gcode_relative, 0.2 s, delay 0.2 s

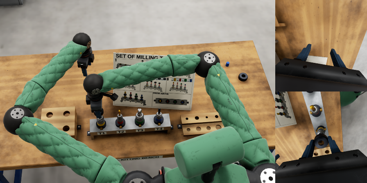R 500 409 1014, 0 0 -100, -100 -1 0, 45. L 803 478 952, 0 0 -100, 97 -23 0, 65. Base. Camera -387 272 2426, 57 -3 -82, -5 -100 0

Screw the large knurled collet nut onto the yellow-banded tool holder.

T1 G91 G1 X-0.5 Y0.3 Z0.1 A0.0 B0.0 C0.0 S34.8
T2 G91 G1 X-0.5 Y0.3 Z0.2
M100 (base) 0.0 0.1 0.0
